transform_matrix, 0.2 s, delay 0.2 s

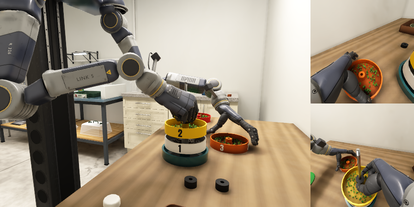R 473 -2 126, 0 59 -81, 100 0 0, 14, tips 15 26 124, 15 65 125, 7 45 63, -10 43 56, -22 42 50. L 597 137 24, -14 -45 -88, -95 31 0, 96, tips 15 37 106, 21 -130 107, 4 -130 108, -12 -131 104, -31 -125 83. Base. Camera 605 -563 268, -38 91 -16, 92 38 -1
right matrix: -0.001 1.000 -0.001 0.473 0.809 0.002 0.588 -0.002 0.588 0.000 -0.809 0.126; gripper: 0.014; thumb: 0.015 0.026 0.124; index: 0.015 0.065 0.125; middle: 0.007 0.045 0.063; ring: -0.010 0.043 0.056; little: -0.022 0.042 0.050
left matrix: -0.272 -0.951 -0.144 0.597 -0.839 0.308 -0.448 0.137 0.471 -0.001 -0.882 0.024; gripper: 0.096; thumb: 0.015 0.037 0.106; index: 0.021 -0.130 0.107; middle: 0.004 -0.130 0.108; ring: -0.012 -0.131 0.104; little: -0.031 -0.125 0.083
base: 0.000 0.000 0.000

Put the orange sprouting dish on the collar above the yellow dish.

right matrix: -0.001 1.000 -0.001 0.473 0.810 0.001 0.587 -0.002 0.587 -0.001 -0.810 0.126; gripper: 0.018; thumb: 0.015 0.023 0.124; index: 0.015 0.068 0.125; ring: -0.010 0.044 0.055; little: -0.021 0.042 0.050
left matrix: -0.272 -0.951 -0.145 0.597 -0.839 0.308 -0.448 0.137 0.471 0.000 -0.882 0.021; thumb: 0.015 0.022 0.117; index: 0.021 -0.112 0.120; middle: 0.004 -0.112 0.122; ring: -0.012 -0.112 0.119; little: -0.028 -0.111 0.097
